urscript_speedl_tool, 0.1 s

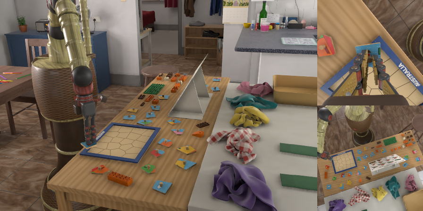R -314 639 1200, -1 100 0, -55 0 84, 9. Base. Camera 725, -1 38 92, 100 3 0

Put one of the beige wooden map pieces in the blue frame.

speedl(in_tool([-0.047, 0.060, 0.032, 0.00, 0.00, 1.61]), a=5)
rq_move(255)
set_base([0.000, 0.000, 0.00])
